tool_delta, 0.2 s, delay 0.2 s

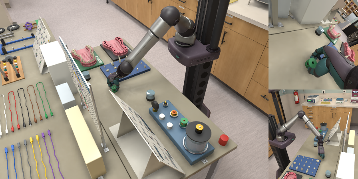R -172 898 1005, 0 100 0, -78 0 63, 31, tips 15 22 124, 24 68 126, 6 68 126, -9 40 66, -21 39 60. Base. Camera 923, -3 67 74, 100 5 0

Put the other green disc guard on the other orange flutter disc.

R500500493500500500483t500510499i499496499m500496499r500500498l500500498 B500500500
